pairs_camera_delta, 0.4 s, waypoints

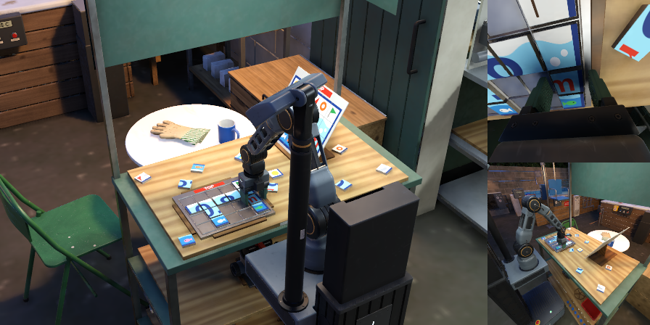R 35 121 2232, 1 82 57, 88 -27 38, 62. Base. Camera 1419, -1 -82 -57

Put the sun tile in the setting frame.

position x=+10 y=-37 z=+0 rotation rx=+0.0 ry=+0.2 rz=+0.1 | base forward=+0 left=+0 turn_left=-0.1
